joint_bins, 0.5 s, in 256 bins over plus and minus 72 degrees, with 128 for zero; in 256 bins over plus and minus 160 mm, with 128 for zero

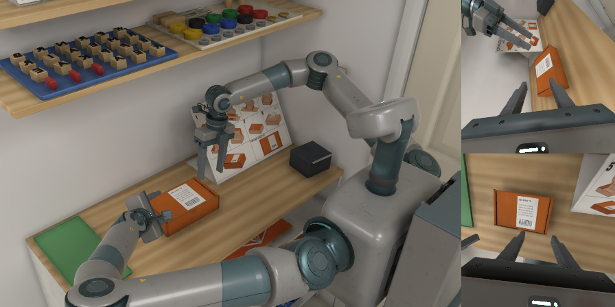R joints 112 13 -106 90 -66 72 -107, 607 37 162, 0 14 -99, -3 -99 -14, 70. L joints 132 72 -146 123 -39 11 67, 584 253 160, 51 -73 -46, -65 2 -76, 60. Torso joints 581. Base. Camera -282 811 1055, 59 -57 -57, -69 -73 2

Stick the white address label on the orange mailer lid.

done
